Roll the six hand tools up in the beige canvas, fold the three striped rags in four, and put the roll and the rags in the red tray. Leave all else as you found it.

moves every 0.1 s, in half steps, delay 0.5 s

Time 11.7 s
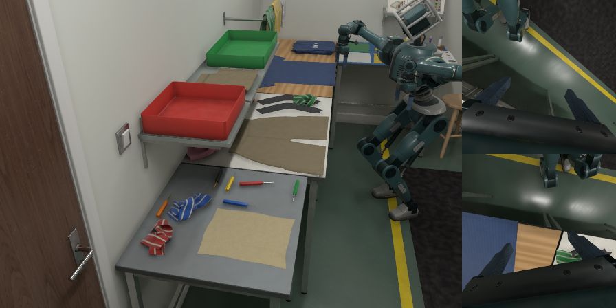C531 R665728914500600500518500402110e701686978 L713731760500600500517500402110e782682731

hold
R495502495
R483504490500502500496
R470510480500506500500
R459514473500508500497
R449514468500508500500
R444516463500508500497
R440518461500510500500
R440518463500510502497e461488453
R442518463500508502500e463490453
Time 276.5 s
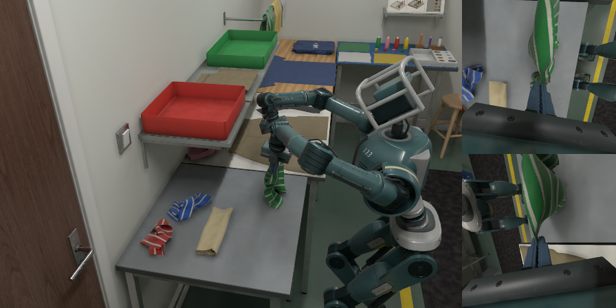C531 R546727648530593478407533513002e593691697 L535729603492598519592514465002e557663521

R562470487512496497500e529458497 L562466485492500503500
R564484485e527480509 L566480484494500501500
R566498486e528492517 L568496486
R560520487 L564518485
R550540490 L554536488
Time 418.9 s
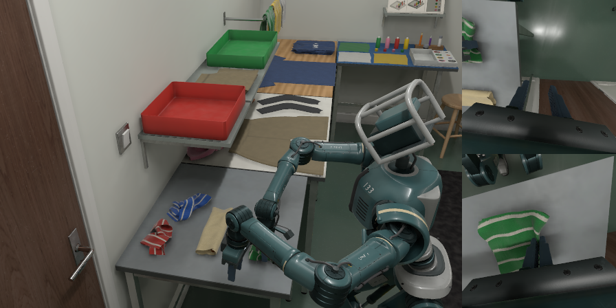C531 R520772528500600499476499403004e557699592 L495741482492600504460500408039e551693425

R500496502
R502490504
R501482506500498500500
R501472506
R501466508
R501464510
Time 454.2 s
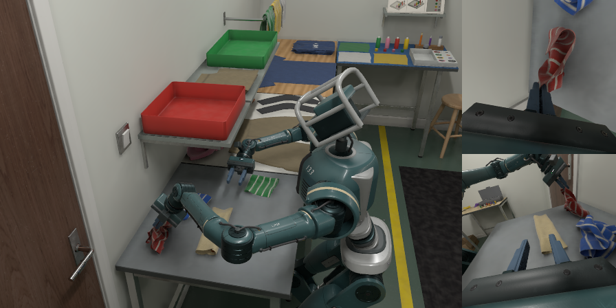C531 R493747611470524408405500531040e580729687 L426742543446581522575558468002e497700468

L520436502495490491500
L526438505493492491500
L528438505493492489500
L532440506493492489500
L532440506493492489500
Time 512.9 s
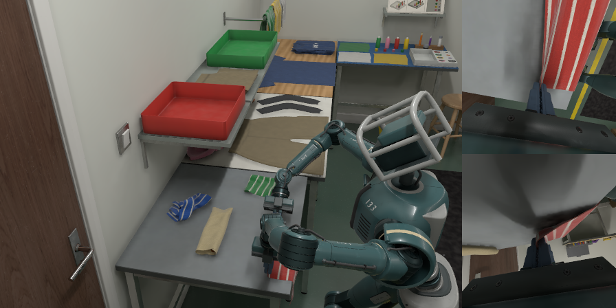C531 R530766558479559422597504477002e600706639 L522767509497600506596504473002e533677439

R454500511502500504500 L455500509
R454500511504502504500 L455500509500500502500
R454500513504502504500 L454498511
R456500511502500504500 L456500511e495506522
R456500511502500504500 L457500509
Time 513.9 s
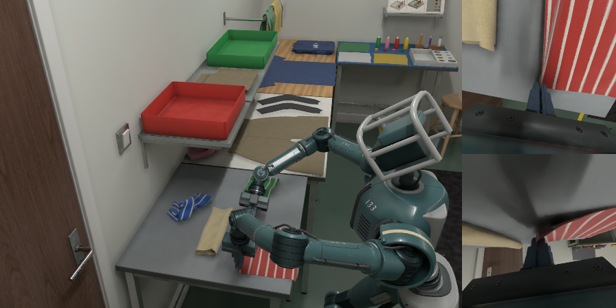C531 R505766564474560424597512477002e586709632 L497767515496600506596506473002e529684448

R479500504 L479500504
R489500505 L490500503
hold
hold
R500500500
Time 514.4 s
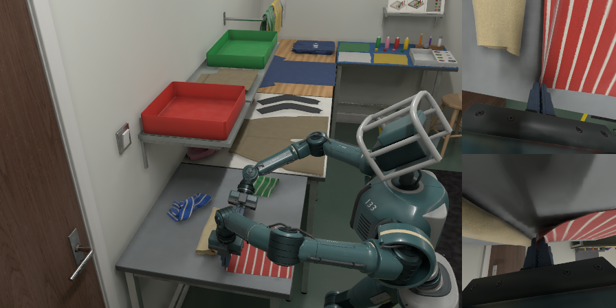C531 R494766567472561426596516477002e579711626 L486767517495600506596506473002e528688454

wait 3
L498498498
hold
L500500498
hold
L500500500500500502500
hold
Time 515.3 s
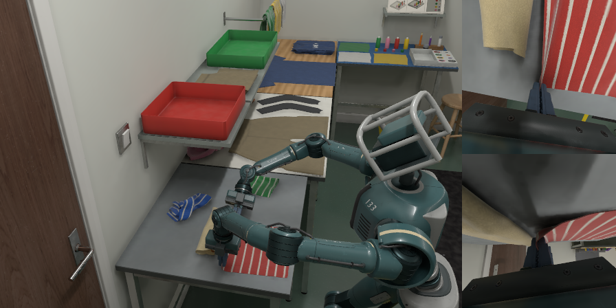C531 R492766567472560426596517477002e578712624 L484767518495600506596506473002e527690455

R504494500 L504494498
R508488499502500502500 L508488499
R512480497 L512482499502498502500
R515474496502500502500 L516476498
R521472494502500504500 L523474497502500502500
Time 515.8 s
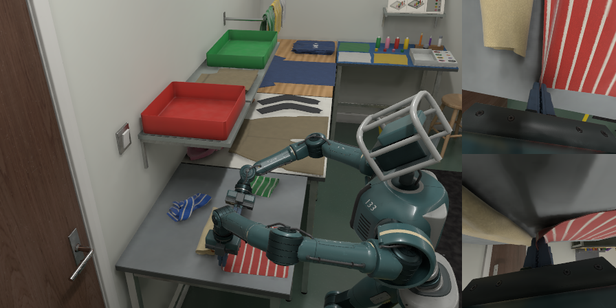C531 R492766567472560425596517477002e578712624 L484767518494600506596507473002e527689455

R527474493 L527474497502500504500
R533480494500500504500 L531480496501498506500
R535484492502500504500 L535486494501498506500
R537488492502498504500 L539490494501498506500
R537490492502498504500 L539488494501498506500e514470484
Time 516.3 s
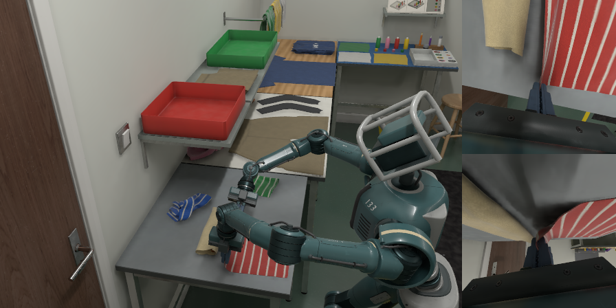C531 R495762566471561426596519477002e580709627 L487762517493599507596509474002e528686452

R539492492502498504500 L539490494501498506500
R539490492501498506500 L539490492501500506500
R537492492 L537492492501500506500
R539496492502500504500e527486513 L537496494503498506500
R539502494503498506500e529484513 L537502494503498508500
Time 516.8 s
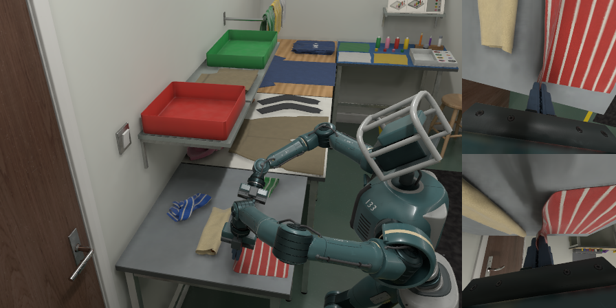C531 R504757564468560427595523478002e587705633 L497758516487599508596515475002e531679446

R539506492503498508500e529492513 L539506492503498510500
R537508492503498508500e529498513 L539508494503500510500
R537508492503500506500 L537510494503500508500
R537510492503500506500 L537510492503498508500e504496496
R537508492503498508500 L537508492503498510500e499508492
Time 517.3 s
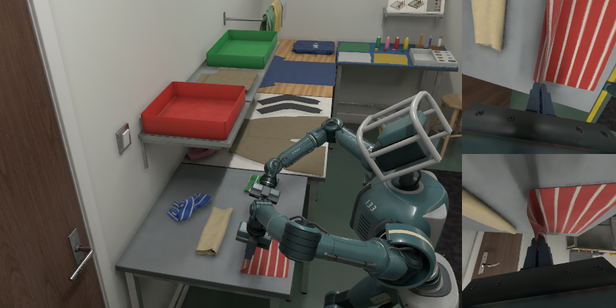C531 R515755562466560427594527479002e595702637 L507756514480598510595522476002e535673442

R537510494503498508500 L537512494503498510500e497510494
R535514494503500506500 L535516496503498510500e496506502
R533518494503500506500 L533518494503498510500e495504507
R531520494503498506500 L531520494503498510500e495504511
R529522495503498506500 L529520493503498508500
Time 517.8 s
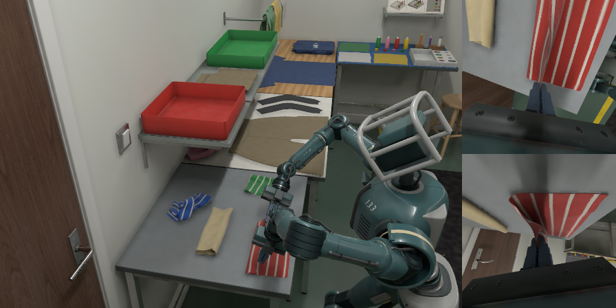C531 R526758560463560429592535481002e603700640 L518758512471595512593531478002e537670439

R527520497504500504500 L527520495503496508500
R521514496504500504500 L521516496
R514510498e508504503 L514510498502498504500
R508506499 L508506497
hold
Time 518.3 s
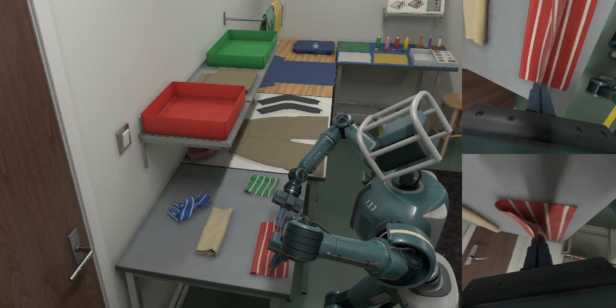C531 R535762558459559430589541483002e608700642 L527763510462591515589540481002e536671440

hold
hold
hold
R500502500 L500502500
R500504500 L500504500
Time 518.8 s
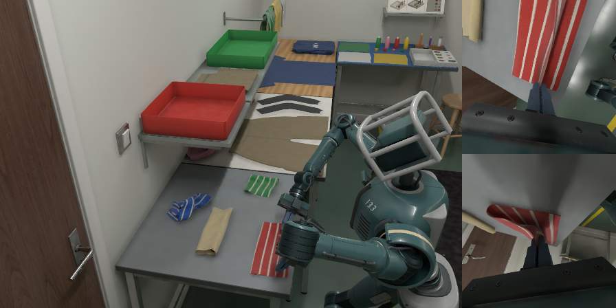C531 R539765557458560432588544484002e610700643 L532766509458589515588544483002e534674443

R502506502e506510503 L500508498
R502508502e509516505 L502508498
R502508502 L502508498
R500506502 L502510498
R500504500 L502508498
R500504500 L500504498
L500502498
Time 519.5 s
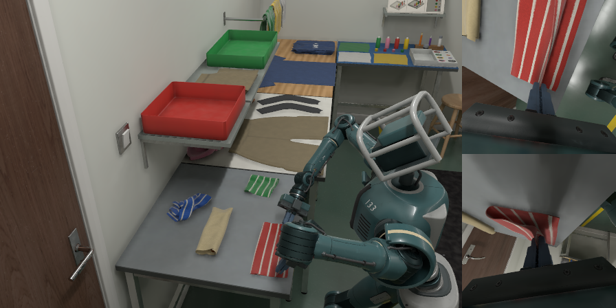C531 R539766558458560432588544484002e611701643 L532767509458589515588544483002e533675443

hold
hold
L500500500
hold
R500500502500500502510 L498500500500500500510
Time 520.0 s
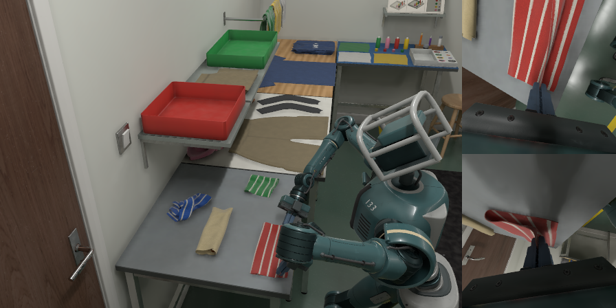C531 R539768558458560432588544484002e611703643 L532769508458589515588544483002e533676443

R498498502500500502505 L498498500500500500505
R496496502500500500510 L496496502500500502506
R496496504 L496496502
R498494504502500500514 L498496502500500500509
R504492504 L502496500
R509492505500500500503 L508494497
R513492508 L512494497
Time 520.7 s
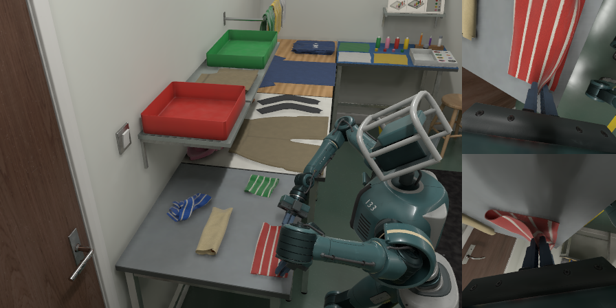C531 R539767558458559431588545484004e611703643 L532769508458589515588544483004e533676443

R515490506 L514494498
R515488506 L514494498
R513488508500500500504 L512494497500500500503
R511488507 L510490497
R511486507 L506486499
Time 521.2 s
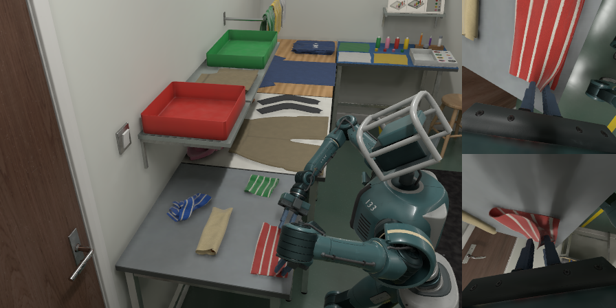C531 R540766559458560432588545484021e613703643 L533768508458589515588545483015e533676443

R509486507 L504484498e508484497
R507484507 L504484498e510482499
R507484507 L504484498
R507484507 L504484500
R507486507 L504486500
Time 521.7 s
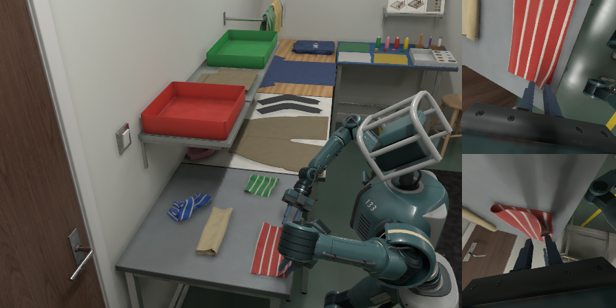C531 R544762561457560432588545484025e619703645 L536765507458589515588545483018e534674443

R505488505 L502488498
R504492502 L500490498
R504496502 L500494500
hold
hold
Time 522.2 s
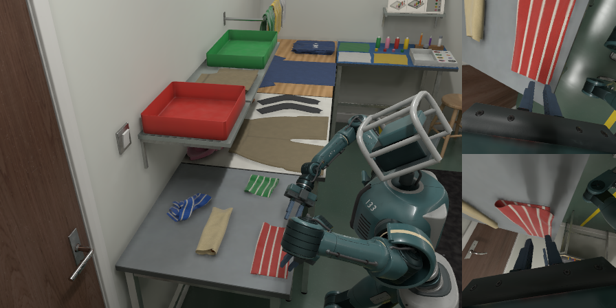C531 R546758563457560432588545484025e625703645 L537761507458589515588545483018e536670442

hold
R497498506504494500503 L500500502500500498504
R498496514508490503500 L498500504498500496509
R498494520510486503500 L493500505497500494500
R497494526514482504500 L491500507495500491506
R496492532518478504500 L491500509495500489500
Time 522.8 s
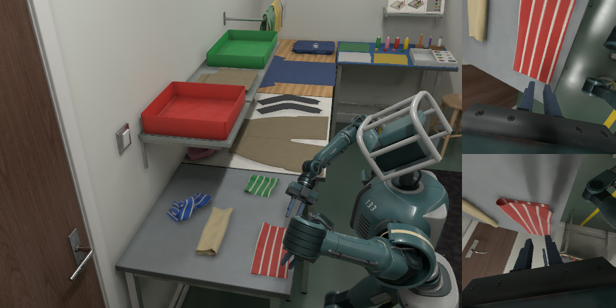C531 R547756564458560432588544484025e627703645 L537759507458589515588545483018e537669441

R496490536517476506504 L489500511495500489505
R496488538517476506500 L489500509495500489500
R496490538518476504500 L491500509497500490506
R496492536520476504500 L491500511497500490500
R496492536519476506503 L489500511495502487506e499500508
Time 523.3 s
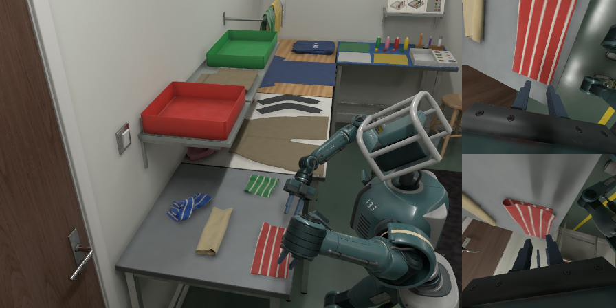C531 R546755568463564432588547497028e627702645 L536759508462591513590540482033e537669441

R494490538517476506500 L489498509495502487500
R494492538518476504500 L491498509495500489506
R494494536520476504500 L491502509495500489500
R492496535519476506500 L489502511495500489504
R492498535517476506500e482482496 L491502511495500489500
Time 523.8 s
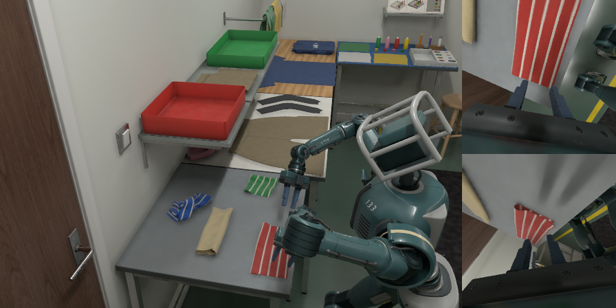C531 R545752578475574437583549525032e626701645 L533759511471595509594530481044e536670442

R492498535519476506504e482484496 L490504513495500487504
R492496535519476506500 L490508513497500488500
R492498535518478504504 L491510511497500490503
R490496535518476504500 L491512511497500490500
R490496535519476506500 L492516513497500488503
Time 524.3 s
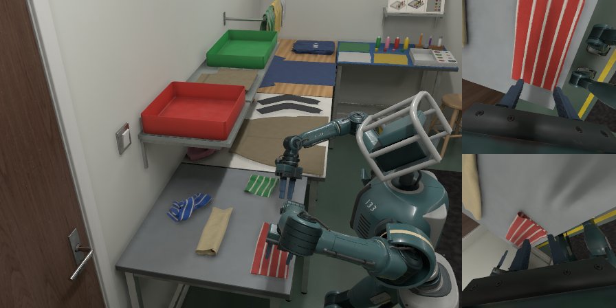C531 R544750588485583446572546552035e622698645 L530759514482598505596518479060e535671444

R492496535519476506500 L493518511497500490500
R492496535517476506500 L495520509499500492500
R490498531518478504503 L495522507
R493498527516482504500 L496522504
R493498521512486503500 L498518502
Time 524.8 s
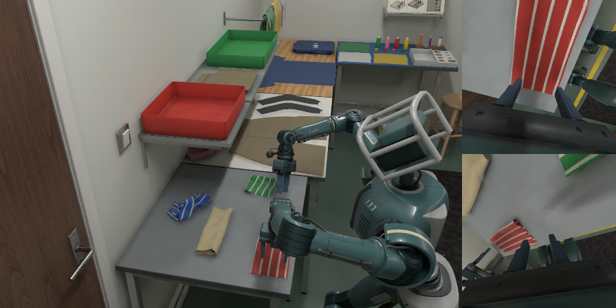C531 R542749598492591459555538574039e617695644 L528761517493600501597507479067e532675448

R496498516508490503500 L500514502500500500500
R497498508
R500500502502498500500
hold
hold
